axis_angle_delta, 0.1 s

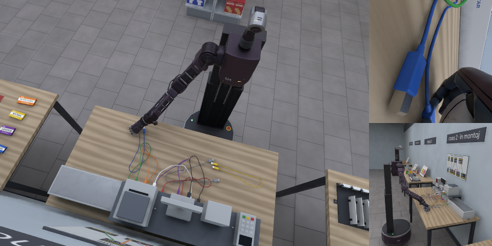R 371 -567 803, -14 -70 -70, 98 -19 0, 5, tips 14 24 91, 15 48 92, 5 37 61, -9 34 54, -18 33 49. Base. Camera 906 -161 2210, -43 -4 -90, -22 97 6

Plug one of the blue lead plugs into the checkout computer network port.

position: 0.0 0.0 -0.1; rotation: 0.49 -0.62 -0.61 0.3; gripper: 0.0; thumb: 0.4 2.5 -1.6; index: 0.5 -2.1 -1.8; middle: 0.0 0.0 -0.3; ring: 0.0 0.0 -0.2; little: 0.1 0.0 -0.2
base: 0.0 0.0 0.0
